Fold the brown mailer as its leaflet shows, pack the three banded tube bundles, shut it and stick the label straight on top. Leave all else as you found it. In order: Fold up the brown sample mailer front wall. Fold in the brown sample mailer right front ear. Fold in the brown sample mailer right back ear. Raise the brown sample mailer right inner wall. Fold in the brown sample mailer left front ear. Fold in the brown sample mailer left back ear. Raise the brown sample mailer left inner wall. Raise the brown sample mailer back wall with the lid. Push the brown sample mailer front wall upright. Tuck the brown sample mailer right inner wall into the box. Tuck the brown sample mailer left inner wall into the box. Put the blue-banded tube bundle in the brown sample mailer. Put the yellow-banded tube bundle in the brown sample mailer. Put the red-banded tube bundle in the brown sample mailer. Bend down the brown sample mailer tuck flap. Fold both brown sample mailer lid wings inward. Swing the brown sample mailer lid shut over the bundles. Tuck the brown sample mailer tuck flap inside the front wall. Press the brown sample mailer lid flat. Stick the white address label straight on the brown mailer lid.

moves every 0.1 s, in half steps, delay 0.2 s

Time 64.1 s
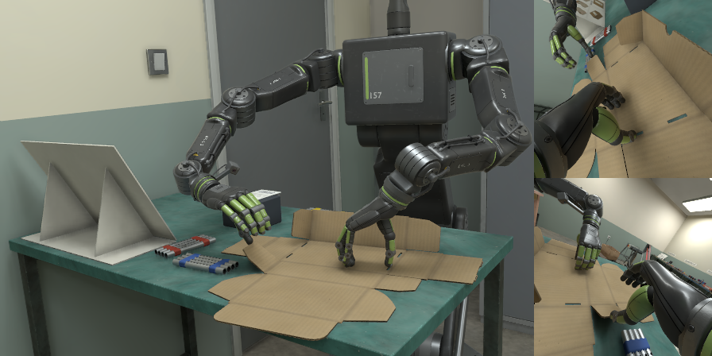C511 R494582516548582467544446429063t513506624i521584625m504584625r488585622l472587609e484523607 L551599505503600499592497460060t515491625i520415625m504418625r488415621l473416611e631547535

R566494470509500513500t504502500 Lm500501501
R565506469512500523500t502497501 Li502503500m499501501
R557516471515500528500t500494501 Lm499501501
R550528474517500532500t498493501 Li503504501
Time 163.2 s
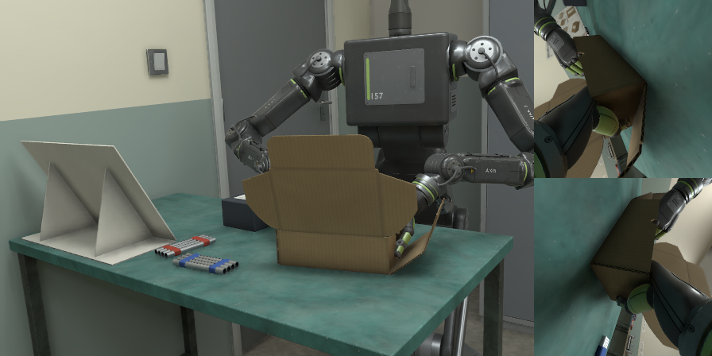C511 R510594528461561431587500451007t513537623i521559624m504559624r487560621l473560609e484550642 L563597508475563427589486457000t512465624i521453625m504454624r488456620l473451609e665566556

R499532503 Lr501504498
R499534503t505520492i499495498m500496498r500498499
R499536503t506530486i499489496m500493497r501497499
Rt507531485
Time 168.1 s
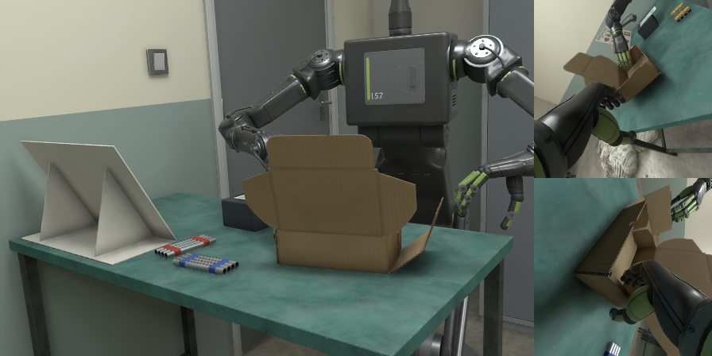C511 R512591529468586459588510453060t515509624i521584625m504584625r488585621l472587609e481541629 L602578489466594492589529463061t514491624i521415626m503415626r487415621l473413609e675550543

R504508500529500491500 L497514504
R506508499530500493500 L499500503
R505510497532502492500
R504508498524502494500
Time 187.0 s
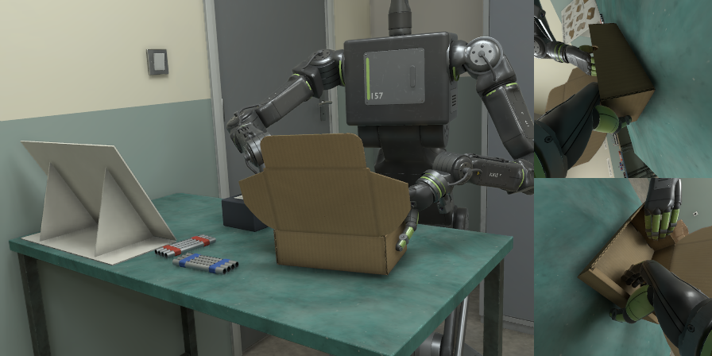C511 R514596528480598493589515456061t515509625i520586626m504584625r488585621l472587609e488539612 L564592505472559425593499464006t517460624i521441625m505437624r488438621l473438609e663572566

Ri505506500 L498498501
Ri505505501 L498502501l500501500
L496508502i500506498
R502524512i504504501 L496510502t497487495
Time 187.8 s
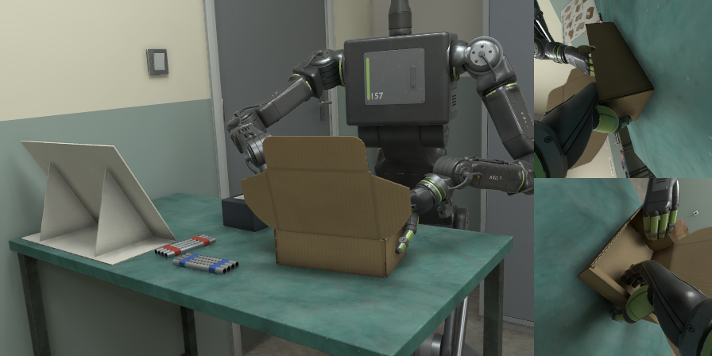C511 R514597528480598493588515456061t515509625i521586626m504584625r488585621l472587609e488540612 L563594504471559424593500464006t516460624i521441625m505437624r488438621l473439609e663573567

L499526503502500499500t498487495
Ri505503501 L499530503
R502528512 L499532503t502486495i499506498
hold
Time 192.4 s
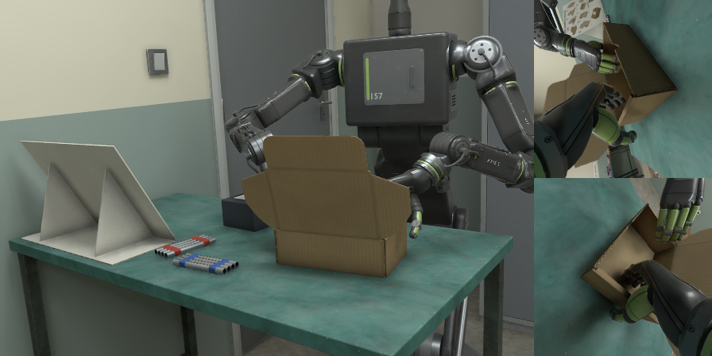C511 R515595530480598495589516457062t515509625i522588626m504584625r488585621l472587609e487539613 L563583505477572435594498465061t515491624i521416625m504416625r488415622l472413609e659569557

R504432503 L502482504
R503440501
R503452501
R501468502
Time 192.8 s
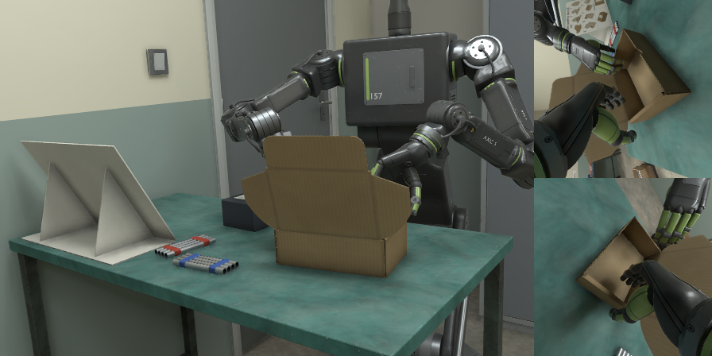C511 R515581530479598495589517457060t515509625i521585626m504584625r488585621l472587609e485534612 L563574505482581444593496464060t515491624i521416625m504416625r488415622l472413609e654564550

hold
L500498500
hold
L501498502
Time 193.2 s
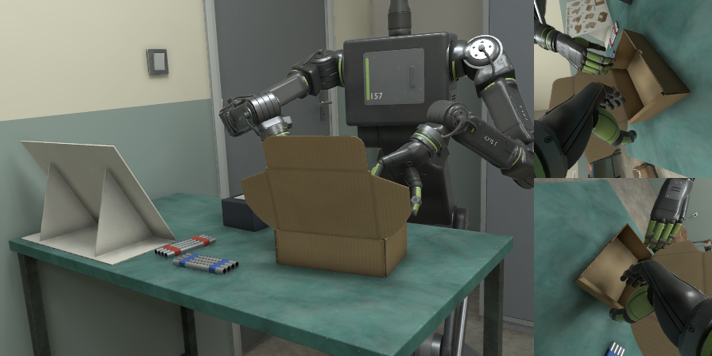C511 R515574530479598495589517457060t515509625i521585626m504584625r488585621l472587609e484531611 L563574505482581444593496464060t515491624i521416625m504416625r488415622l472413610e654564550

hold
R503498501
L500498504
R503498501
hold
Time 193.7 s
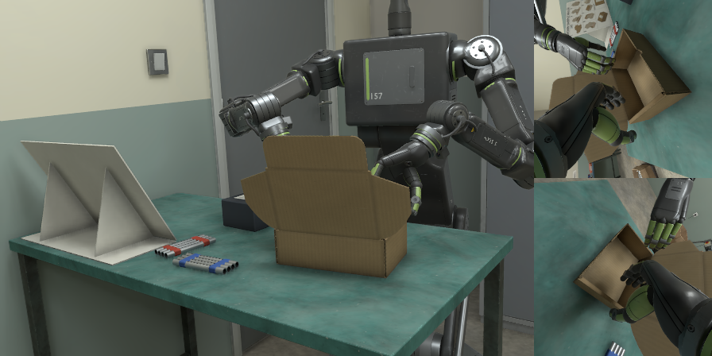C511 R515574530479598495589517457060t515509625i521585626m504584625r488585621l472587609e484531611 L563574505482581444593496464060t515491624i521416625m504416625r488415622l472413610e654564550

hold
hold
R488488511500510500500t500489500i500511500m500511500r500511500l500509497 L505488497508496498500
R472478524501520497500 L511478490518494495500
R458482533502526495500 L518478482524490494500
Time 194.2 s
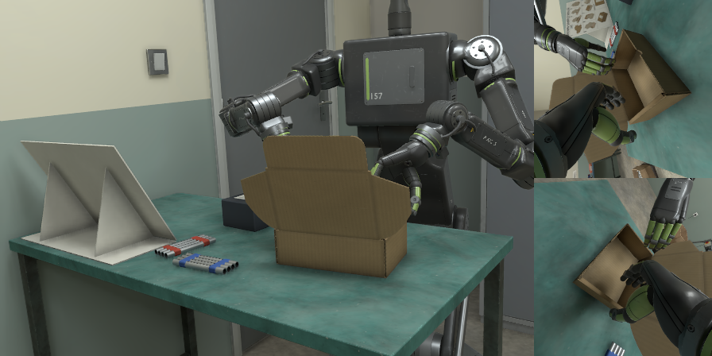C511 R515574530479598495588517456061t515508625i521585626m504584625r488585621l472587609e484531611 L563574506482581444593496464060t515491624i521416625m504416625r488415622l472413609e654564550

R452492538502532495500e470490551 L525482478528488492500
R449498540501534493500 L536472470530488493500
R449502540501534493500 L548462462532488492500
R447506537502536495500 L557456457532488492500
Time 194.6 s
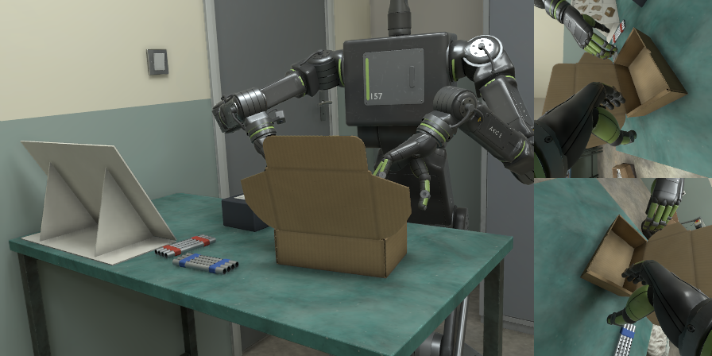C511 R506571537482598500577514438082t515498625i521595626m504595625r488596621l472596606e479529620 L568570502490591460596498471060t515491624i521416625m504416625r488415622l472413610e651560545

R443510530502536495500 L559454458531488495500
R439520521502534495500 L561446457531488495500
R436528511501534497500 L557442459529490496500
R438534498502536499500 L548448466525492496500
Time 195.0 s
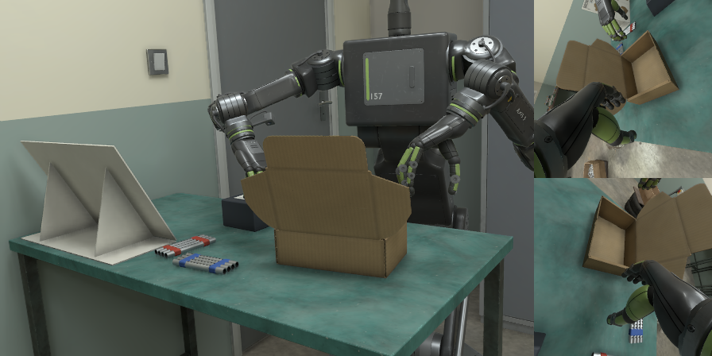C511 R493573544488599505559511420082t515498625i521595626m504595625r488596621l472596606e474529633 L580561493497598483598499480060t515491624i521416625m504416625r488415622l472413610e651552537

R444536484502536499500 L536460474519494497500
R458530475499534498500 L520478487511496499500
R471522470496534497500 L508492498
R478514466496534497500
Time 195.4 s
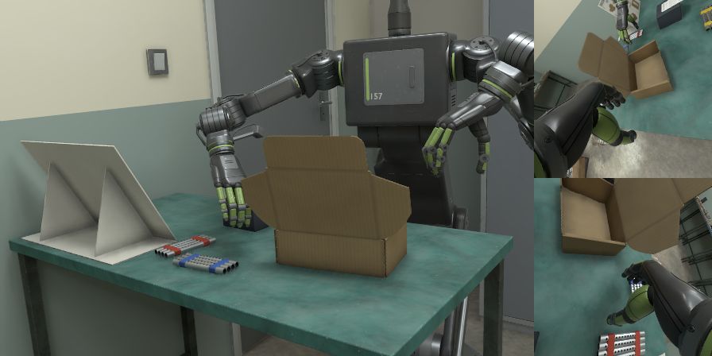C511 R480581543493599509535511407082t515498625i521595626m504595625r488596621l472596606e474531636 L590551486500600500599500485060t515491624i521416625m504416625r488415622l472413610e651541530

R484510465497534499500
R482504466496536500500
R482500469493536499500
R478496471495534498500
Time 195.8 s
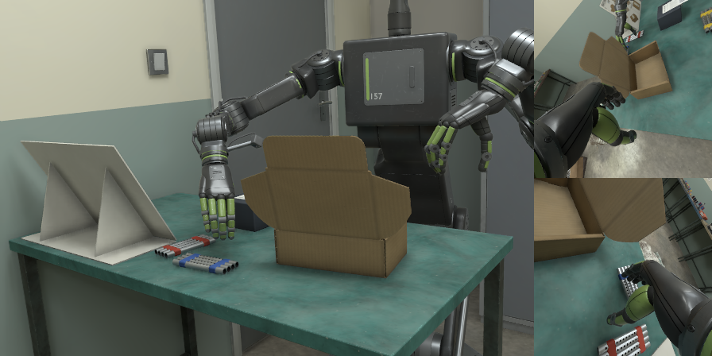C511 R475585535497600508510509401082t515498625i521595626m504595625r488596621l472596606e476533631 L590550487500600501599500485060t515491624i521416625m504416625r488415622l472413610e651541530

R477494474496534500500
R475492474495536503500
R475494474494534501500
R474498475494534501500e509498473
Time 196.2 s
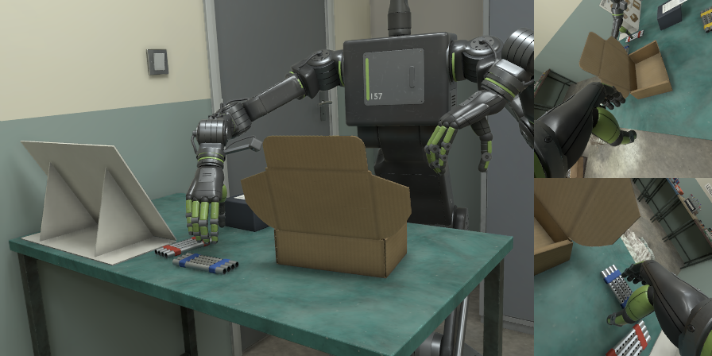C511 R470585529500600505483505402082t515498625i521595626m504595625r488596621l472596606e478534627 L590551486500600501599500485060t515491624i521416625m504416625r488415622l472413610e651541530

R476504476494534501500
R479512482496528502500
R486520487498520501500
R495514494
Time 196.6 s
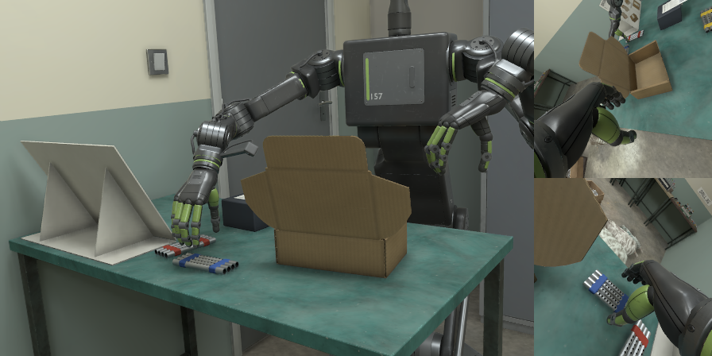C511 R464585523500600501458501409082t515498625i521595626m504595625r488596621l472596606e480534622 L590551486500600501599500485060t515491624i521416625m504416625r488415622l472413610e651541530

R500504500
hold
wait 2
R501508502
R501520502
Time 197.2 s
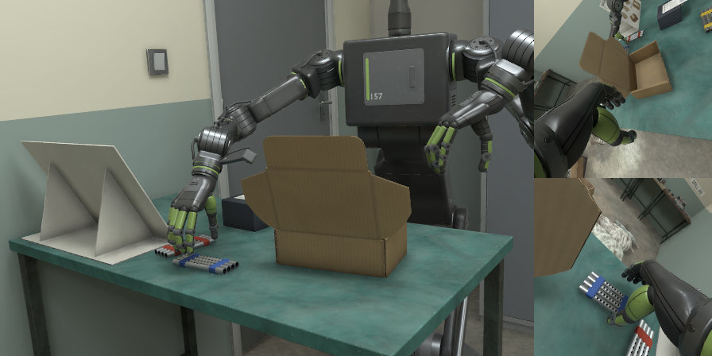C511 R463588521500600500453500412082t515498625i521595626m504595625r488596621l472596606e482536619 L590550486500600501599500485060t515491624i521416625m504416625r488415622l472413610e651541530

R501530502
R501534502
R501530502
R502520504
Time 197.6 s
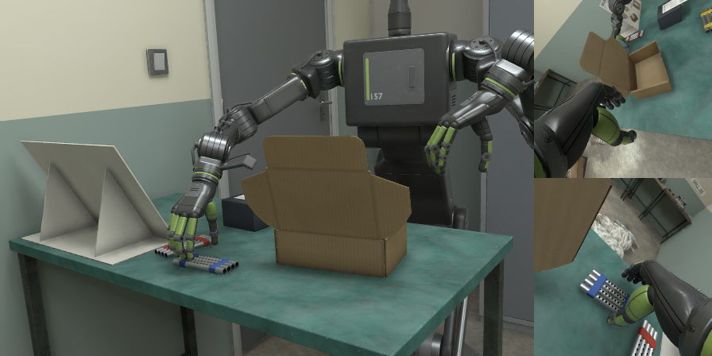C511 R463592521500600500453500412082t515498625i521595626m504595625r488596621l472596606e483537619 L590551486500600501599500485060t515491624i521416625m504416625r488415622l472413610e651541530

R502508504
R501502502
hold
hold
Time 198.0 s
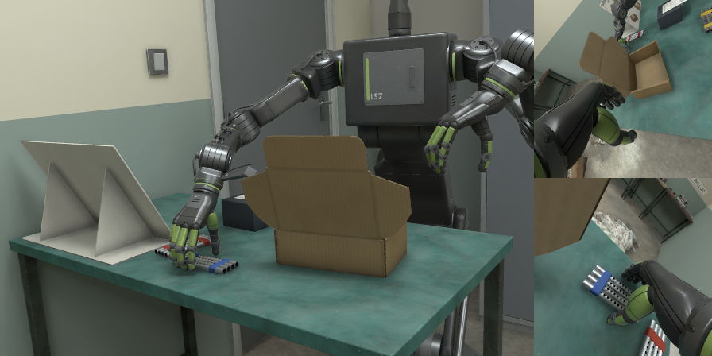C511 R463598522500600500453500412082t515498625i521595626m504595625r488596621l472596606e484539619 L590551486500600501599500485060t515491624i521416625m504416625r488415622l472413610e651541530

hold
hold
hold
R501496502
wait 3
R501500502
R501504502
R504508503
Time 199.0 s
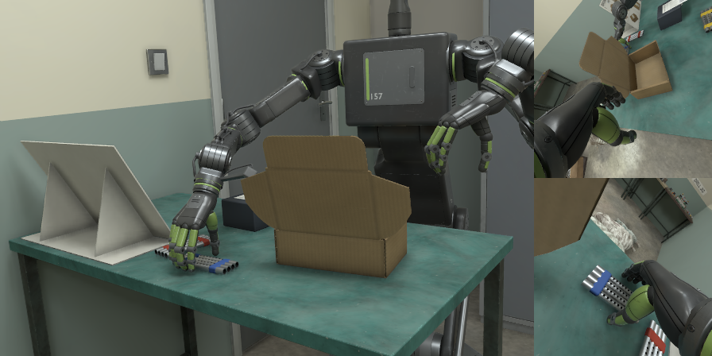C511 R463598521500600500453500412082t515498625i521595626m504595625r488596621l472596606e484539618 L590551486500600501599500485060t515491624i521416625m504416625r488415622l472413610e651541530

R504508503
R501508502
R501496502
Rm501502501
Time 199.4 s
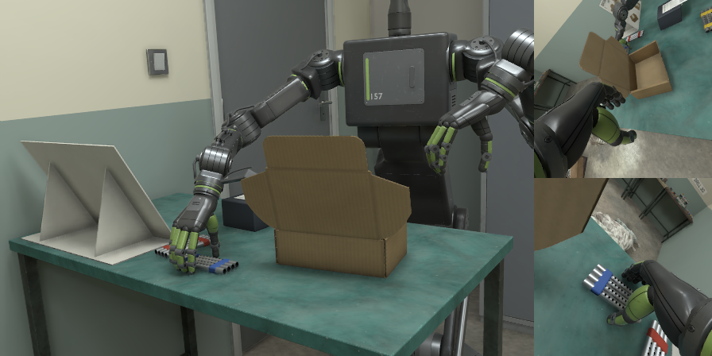C511 R463599521500600500453500412082t515498625i521595626m503595625r488596621l472596606e485540618 L590551486500600501599500485060t515491624i521416625m504416625r488415622l472413610e651541530

hold
hold
hold
hold
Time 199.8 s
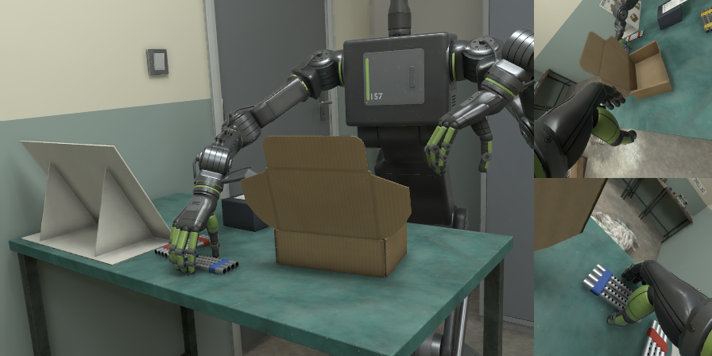C511 R463599521500600500453500412083t515498625i521595626m504595625r488596621l472596606e485540618 L590551486500600501599500485060t515491624i521416625m504416625r488415622l472413610e651541530

Rt500504500i500496500m500496500r500495500l500487503
hold
Rt500504500m500495500r500495500l500490502
Rt500504500i500497500m500495500r500495500l500494500
Ri500496500m500495500r500495500l500495500
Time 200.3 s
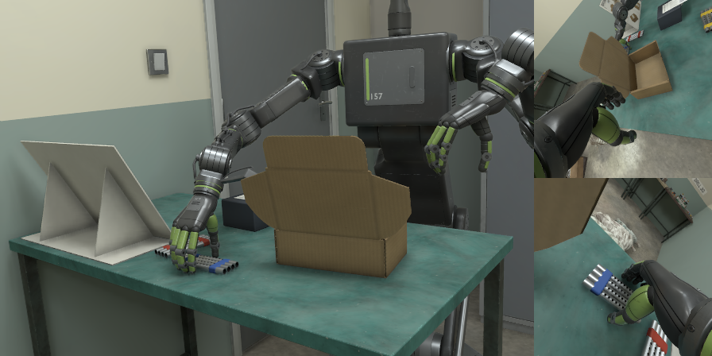C511 R463599521500600500453500412077t515501625i521592626m504593626r488592621l473586609e485540618 L590551486500600501599500485060t515491624i521416625m504416625r488415622l472413610e651541530

Rt500503500m500495500r500495500l500496500
Rt500504500i500497500m500495500r499495500l500495500
Ri500496500m500495500r499495500l500495500
Rt500504500m500495500r500495500l500495500
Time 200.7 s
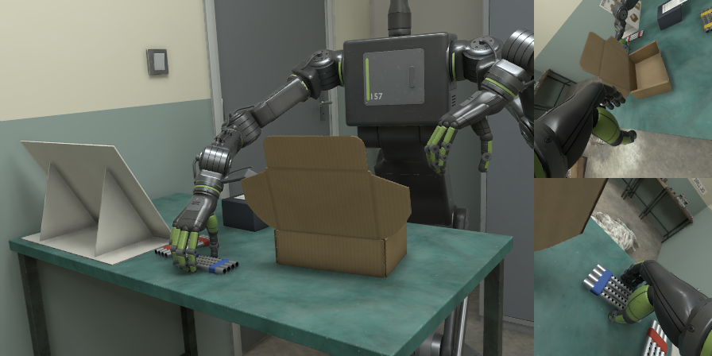C511 R463599521500600500453500412068t515505625i521588626m504588626r488586621l473579609e485540618 L590551486500600501599500485060t515491624i521416625m504416625r488415622l472413610e651541530

Rt500504500i500496500m500495500r500495500l500495500
Rt500504500i500496500m500495500r500495500l500495500
Rt500504500i500496500m500495500r500495500l500495500
Rt500505500i500496500m500499500r500495500l500495500
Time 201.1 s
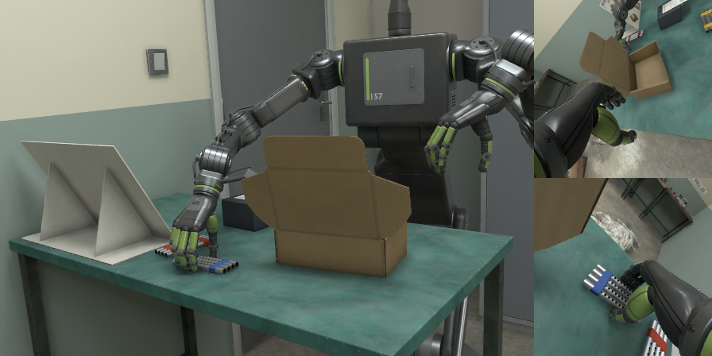C511 R463599521500600500453500412059t515509625i521584626m504582626r487580621l473573609e485540618 L590551486500600501599500485060t515491624i521416625m504416625r488415622l472413610e651541530

Rt500500499i500495500r500501500l500495500
Rt500503500i500499500m500499500r500499500l500505500
Rt500512499i500495499m500496499l500510500
Rt501522498i500491499m500494499r500497500
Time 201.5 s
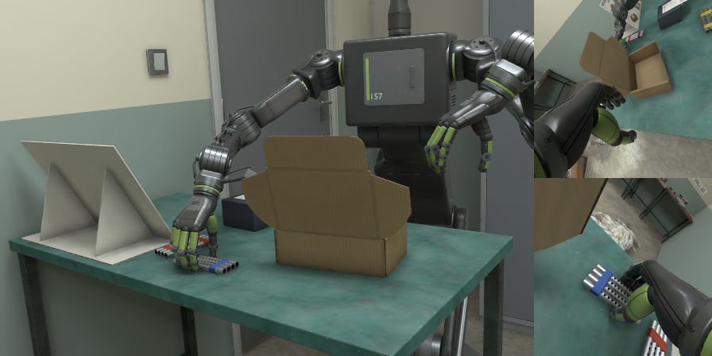C511 R463599521500600500453500412055t515510625i521581626m504579626r487576622l473567609e485540618 L590551486500600501599500485060t515491624i521416625m504416625r488415622l472413610e651541530

Rt501525496i500489498m500493498r500497499
Rr500496499
Rt501525496i500487498m500491498l500498500
hold
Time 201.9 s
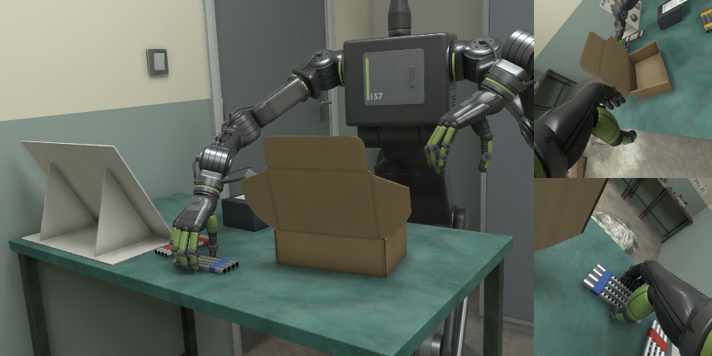C511 R463599521500600500453500412052t516512625i521580625m504579625r487577622l473576609e485540618 L590551486500600501599500485060t515491624i521416625m504416625r488415622l472413610e651541530

hold
R504470507
R508440516
R515424537501500502500
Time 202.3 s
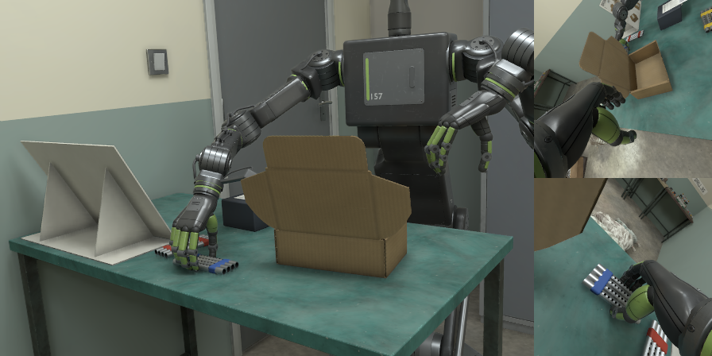C511 R463599522500600501453501412052t516512625i521580625m504578625r487576621l473574609e485540618 L590551486500600501599500485060t515491624i521416625m504416625r488415622l472413610e651541530

R528430562503498501500
R539446579503498501500
R551460581503498501500
R569464563503498501500
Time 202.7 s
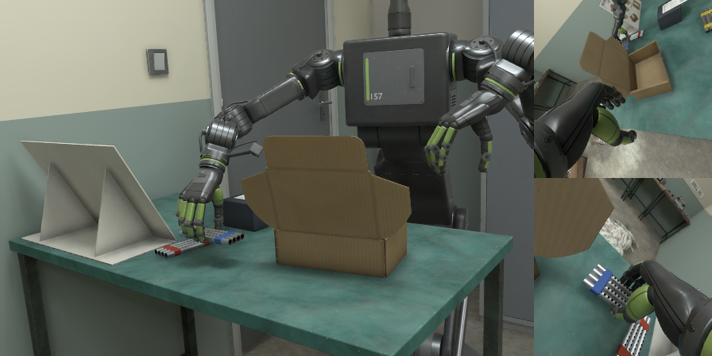C511 R467584531499600501454500411052t516512625i521580625m504578625r487576621l473574609e479536627 L590551486500600501599500485060t515491624i521416625m504416625r488415622l472413610e651541530

R586464534501498502500t499525496r501497500e495494512
R596470507499500498500e503502485
R601476486496500493500e513512464
R600480471e522518446
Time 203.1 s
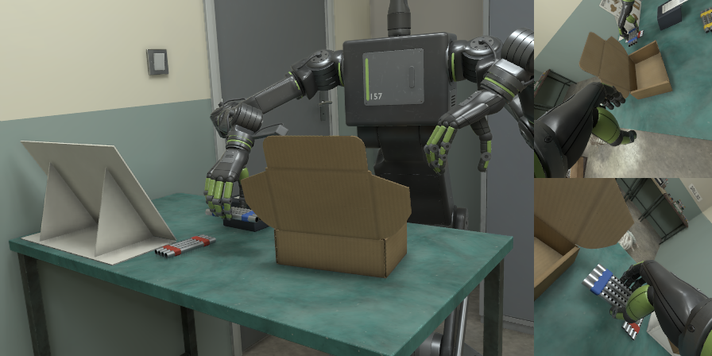C511 R483577542497600501455500411052t516512625i521580625m504578625r487577621l473574609e475534638 L590550487500600501599500485060t515491624i521416625m504416625r488415622l472413610e651541530

R596480464498500496500e529518431
R598480458499502498500e535516423
R595482457
R594488456
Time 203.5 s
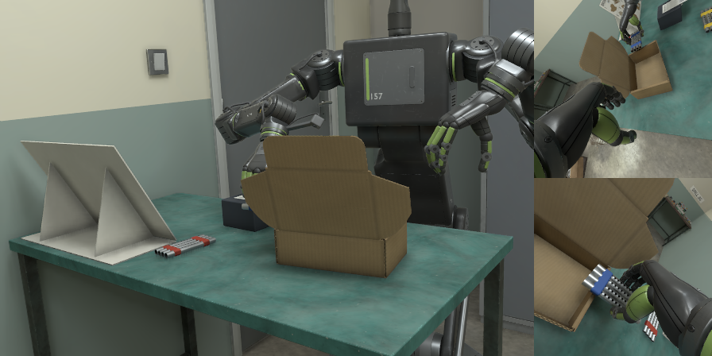C511 R502573536501600499454500411052t515512625i521580625m504578625r488577622l473574609e480537627 L590551486500600501599500485060t515491624i521416625m504416625r488415622l472413610e651541530

R591500457501500502500
R583522461499502503500
R575546466
R557572475e547528473
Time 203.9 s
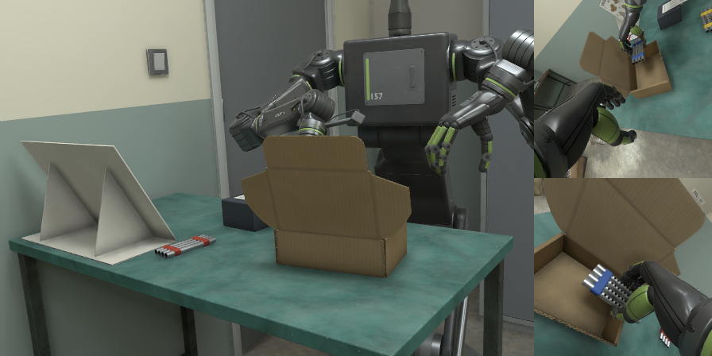C511 R525573525501600500453500412052t515512625i521580625m504578625r488577622l473574609e490541610 L590551486500600501599500485060t515491624i521416625m504416625r488415622l472413610e651541530

R537584485e536530488
R520578494e527530500
R508560498e518524504
R502542499e512514505
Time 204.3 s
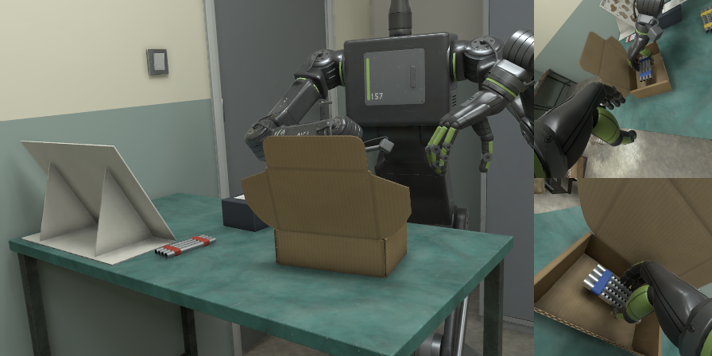C511 R536589519500600500453500412052t515512625i521580625m504578625r488577622l473574609e501547603 L590551486500600501599500485060t515491624i521416625m504416625r488415622l472413610e651541530

R501530502
R499514503
Rt501525496r500496499
hold
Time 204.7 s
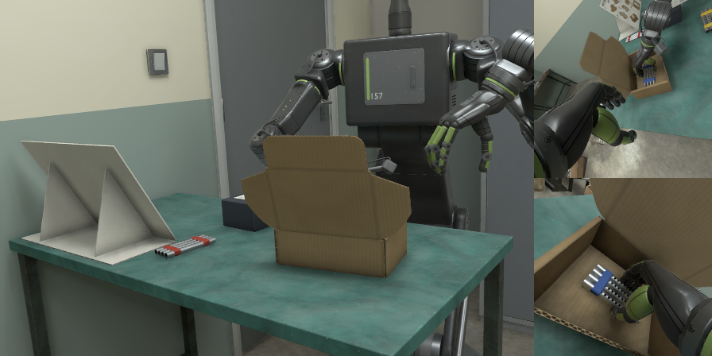C511 R537598519500600499453499412052t515512625i521580625m504578625r488577622l473574609e504551604 L590551486500600501599500485060t515491624i521416625m504416625r488415622l472413610e651541530

hold
R499502503t501513499i500493500m500496500r500498500
Rt499500500i500500501m500499500r500500501
Rt500498500i500502500m500502500r500502500l500502500
Rt500496500i500504500m500504500r500504500l500505500
Rt500491500i500511500m500512500r500512500l500513500
Rt500490500i500514500m500515500r500514500l500515499
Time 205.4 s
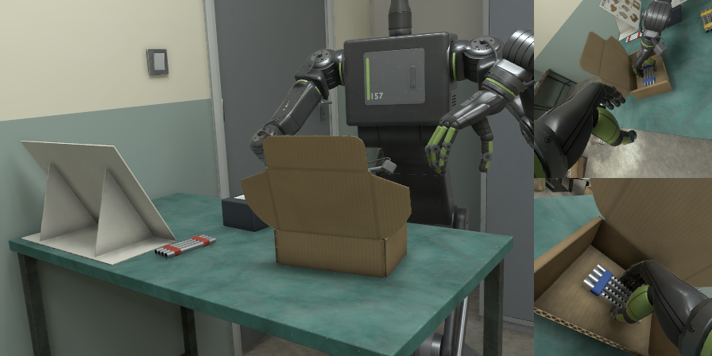C511 R537598519500600499453499412055t515510625i521581626m504579625r487578622l473575609e504551605 L590551486500600501599500485060t515491624i521416625m504416625r488415622l472413610e651541530

Rt500494500i500513499m500515500
Ri500504499m500511499
Rt500501500i500498500r500501500l500503499
R499500503i500496500m500504500
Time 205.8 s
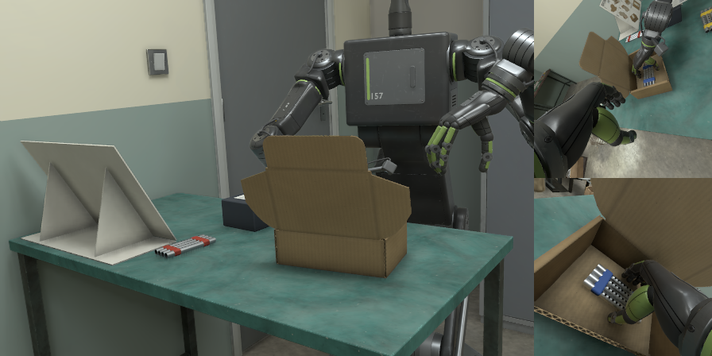C511 R537598519500600499453499412079t515501625i521596625m504593625r487592622l473591608e504551605 L590551486500600501599500485060t515491624i521416625m504416625r488415622l472413610e651541530

Ri500498500
Rt500510501i500495501m500496501
Rt501518500i500491501m500492501
R499486503t501515500i500493501m500493501
